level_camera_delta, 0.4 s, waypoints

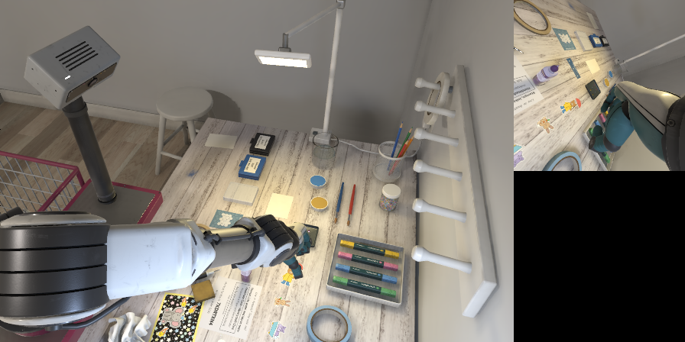R 86 781 549, 41 91 -8, 6 6 100, 18, tips 17 24 106, 17 70 107, 6 43 74, -10 40 66. Camera 900, -1 68 74, 100 1 0

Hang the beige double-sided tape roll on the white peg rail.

R380471578498463521501t500500500i500500500m500500500r500500500
